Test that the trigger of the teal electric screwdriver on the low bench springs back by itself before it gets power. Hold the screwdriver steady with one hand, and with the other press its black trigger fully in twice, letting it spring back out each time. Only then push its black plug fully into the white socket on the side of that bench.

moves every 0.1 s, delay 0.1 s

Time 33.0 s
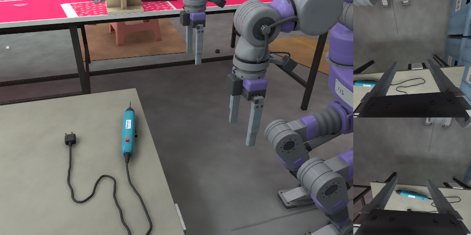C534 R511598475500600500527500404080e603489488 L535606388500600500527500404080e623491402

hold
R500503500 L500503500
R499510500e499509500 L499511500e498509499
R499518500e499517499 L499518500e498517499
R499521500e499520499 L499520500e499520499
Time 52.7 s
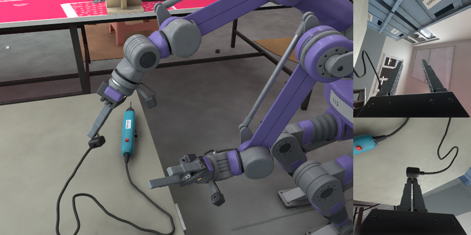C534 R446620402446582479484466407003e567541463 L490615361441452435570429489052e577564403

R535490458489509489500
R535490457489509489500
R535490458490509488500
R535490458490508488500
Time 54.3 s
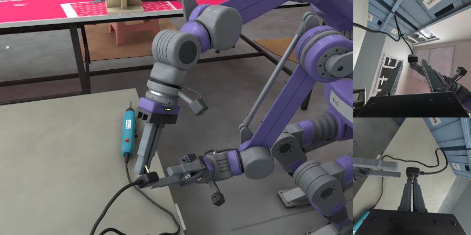C534 R481609360472588461442452434003e577537451 L490615361441452435570429489052e577564403

L490491488
L490491489
L491492490
L493494492
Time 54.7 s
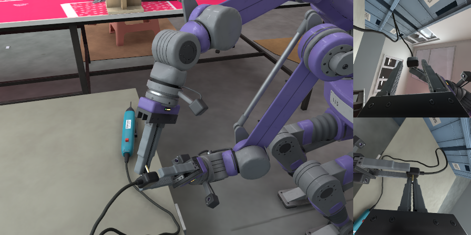C534 R481609360472588461442452434003e577537451 L485611356441452435570429489052e578563401

L496497496
hold
L500500500
L500500500500499500460
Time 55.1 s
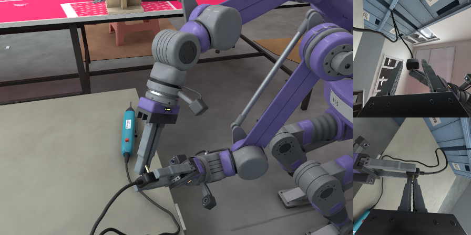C534 R481609360472588461442452434003e577537451 L484610355441452435570429489052e578562400

L500500500500499500460
L500500501500500500460
L500500500500500500460
L500500500500500500466
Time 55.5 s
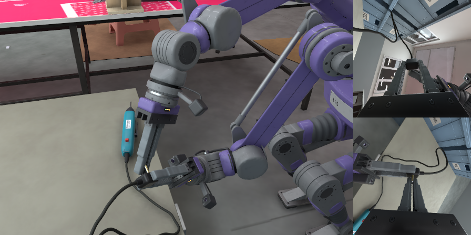C534 R481609360472588461442452434003e577537451 L484610355442452434570429490033e578562400

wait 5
R501500500500500500526
hold
hold
hold
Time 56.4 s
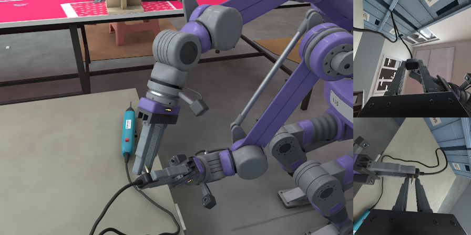C534 R481609360472588461442452434023e577537451 L484610355442452434570429490033e578562400

hold
hold
R501494503 L502501500502500499500
R505484507 L504503500505500497500
R506476516 L507505500508499495500
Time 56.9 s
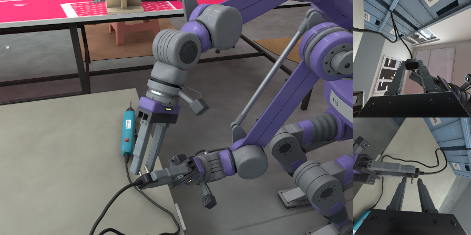C534 R481608360472588461442452434029e577536451 L484610355441453434569429489033e578561400

R502472526 L510507499511498493500
R495474536 L512509499514498491500
R488482543 L513509500515498490500
R484488543 L514510501515498490500
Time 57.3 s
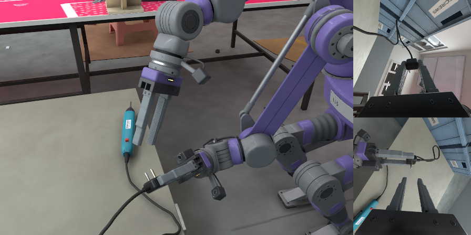C534 R482597371472588461442452434029e580525458 L488613354439471426562425478033e580552402

R485491538 L514510501515497491500
R488493531 L514510501515497491500
R491495524 L513510501515498491500
R495496515 L513510501515498490500
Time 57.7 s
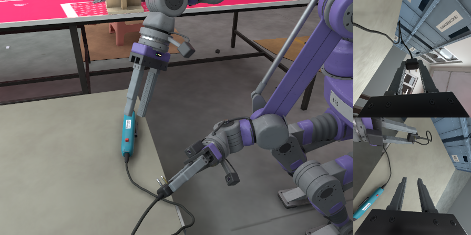C534 R475593388472588461442452434029e580520466 L494618355439498420553424462033e585539404

R498498506 L514510502515498490500
L515510502515498491500
L515510502515498491500
L515510502515498490500
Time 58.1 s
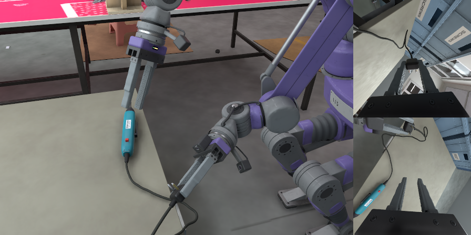C534 R474592392472588461442452434029e580519467 L501622356443525422543428446033e591528404

L515510503515498490500
L515509503516498491500
L515509503516498491500
L515510503515498490500
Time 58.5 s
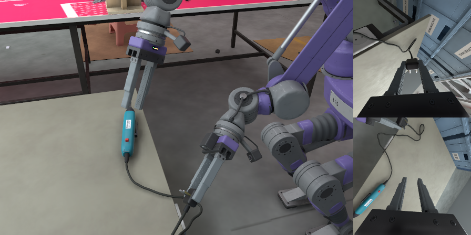C534 R474592392472588461442452434029e580519467 L507627357451550429536437431033e598519403

L515512504515498490500
L513515506515498491500
L511517507515498491500
L509521508515498490500
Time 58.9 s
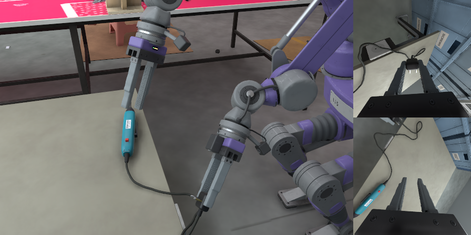C534 R474592392472588461442452434029e580519467 L514633360463574444530452417033e604514401

L507524510515498490500
L504528511516498490500
L503531512516498490500
L502533513515498491500
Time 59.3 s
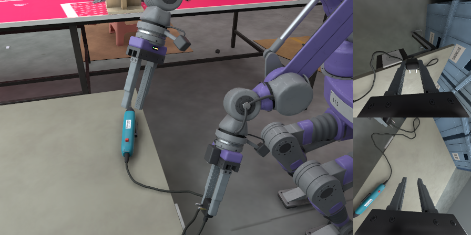C534 R474592392472588461442452434029e580519467 L517643364475588460527467410033e601517399

L501534514516498491500
L501535514516498490500
L501534513515498490500
L500531513514499491500
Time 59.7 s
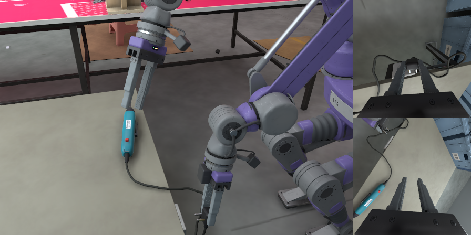C534 R474592392472588461442452434029e580519467 L517658369488598481526485405033e593527395

L497527512513499493500
L493520510509499495500
L488512508504499497500
L489506506
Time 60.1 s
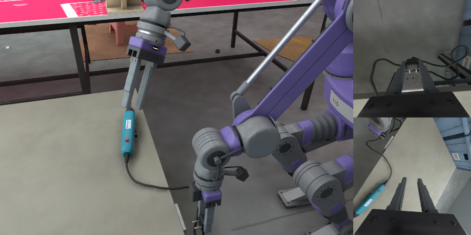C534 R474592392472588461442452434029e580519467 L516670375499600499527499404033e587539392

L494502502
R500500500
hold
hold
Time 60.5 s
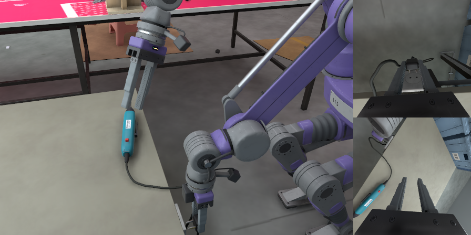C534 R474592392472588461442452434029e580520467 L513672376500600500528500404033e585542393

hold
hold
hold
hold
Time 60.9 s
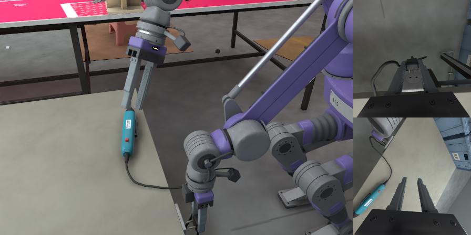C534 R474592392472588461442452434029e580520467 L513672376500600500528500404033e585542393

hold
hold
hold
hold
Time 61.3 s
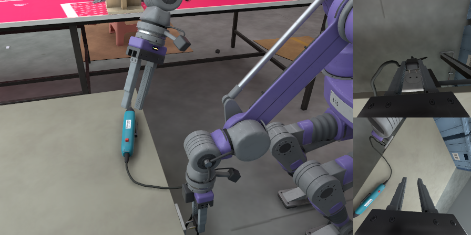C534 R474592392472588461442452434029e580520467 L513672376500600500528500404033e585542393

hold
L496499499500501499500
L492499498501501497500
L491499497
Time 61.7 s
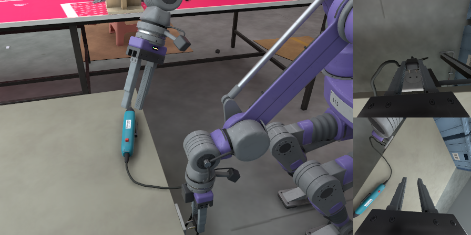C534 R474592392472588461442452434029e580520467 L512671376501600500527500404033e585542393

L491500497
L491500498
L491500498
L492502498
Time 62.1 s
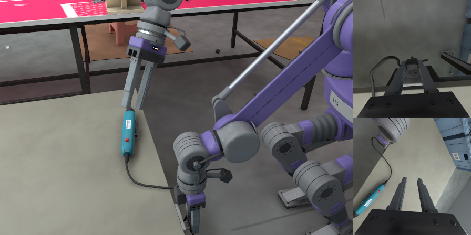C534 R474592392472588461442452434029e580520467 L509671375504600501527500404033e584546392

hold
hold
hold
L495502499
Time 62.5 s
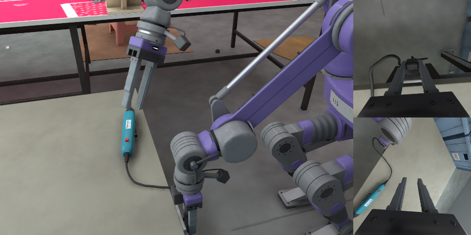C534 R474592392472588461442452434029e580520467 L507671374503600501527500404033e584547392

L491502498
L490502497
L488502497499500503500
L485502496
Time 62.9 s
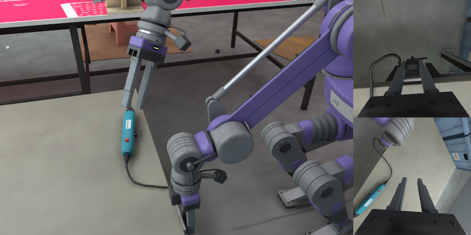C534 R474591392471588461442452434029e580520467 L506671374505600502527500404033e583548392

L486502496499500503500
L489501497
hold
hold
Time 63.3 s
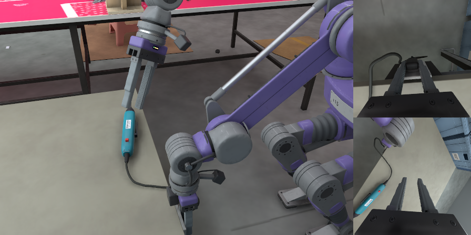C534 R474591392471588461442452434029e580520467 L505671374504600501527500404033e583549392

L493501498499500502500
L497501499
L500501500500500501500
L502501501
hold
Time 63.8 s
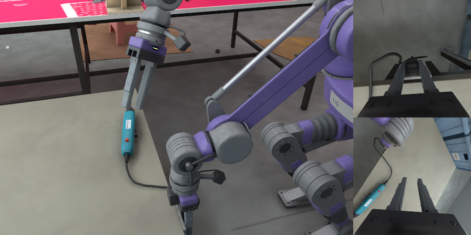C534 R474592392472588461442452434029e580520467 L505671374503600501527500404033e583548392

L502501501500500499500
hold
hold
L501500500500500499519
L501498500
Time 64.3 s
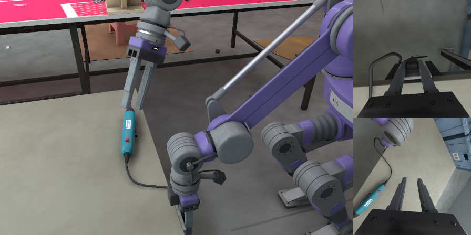C534 R474592392472588461442452434029e580520467 L505671374503600501527500404038e583548392

L502489501
L504478502
L508467502
L511461503
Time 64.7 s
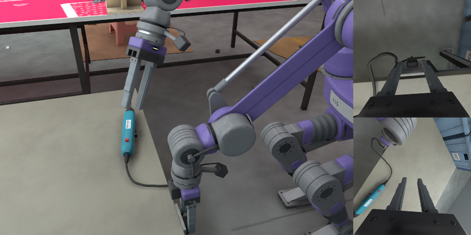C534 R474592392472588461442452434029e580520467 L506664374503600501527500404052e584544392

L512462503
L511467503
L509474502
L507482502
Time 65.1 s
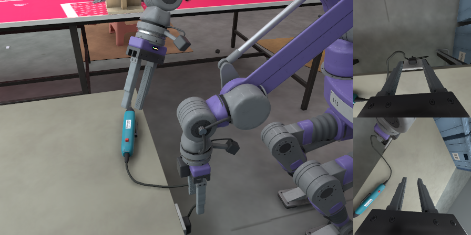C534 R474592392472588461442452434029e580520467 L511648375503600501527500404052e591530394

L503491501
hold
L500500500
hold
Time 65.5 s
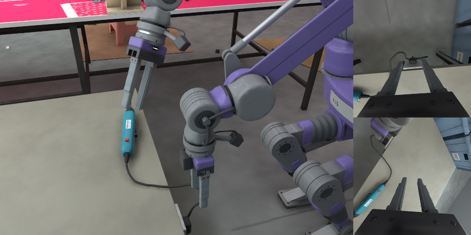C534 R474592392472588461442452434029e580520467 L512645376503600501527500404052e594526395

hold
L500500500
hold
hold
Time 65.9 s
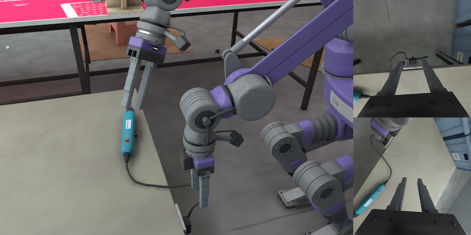C534 R474592392472588461442452434029e580520467 L512645376503600501527500404052e594526395

hold
hold
hold
hold
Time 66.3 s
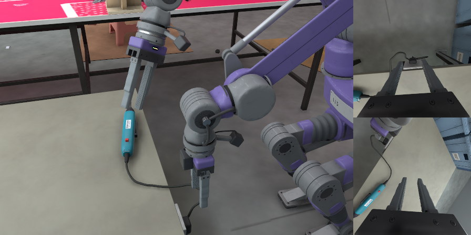C534 R474592392472588461442452434029e580520467 L512645376503600501527500404052e594526395

done
